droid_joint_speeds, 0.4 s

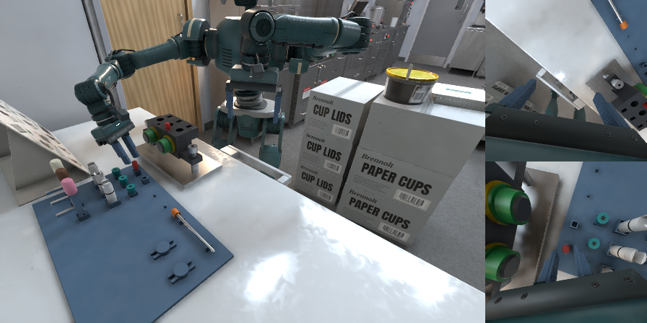R joints 76 45 -76 70 -83 81 -64, 564 -258 75, 2 33 -94, 100 -6 0, 29. L joints 108 25 -95 80 -75 95 -125, 515 110 234, 0 0 -100, 0 -100 0, 110. Torso joints 410. Base. Camera 1113 209 498, -81 -17 -56, -21 98 2

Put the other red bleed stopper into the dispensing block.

[-0.07, -0.04, -0.02, -0.02, -0.03, -0.08, -0.01, 0.73, 0.00, 0.00, 0.00, 0.00, 0.00, 0.00, 0.00, 0.00, 0.000, 0.000, 0.000, 0.000]
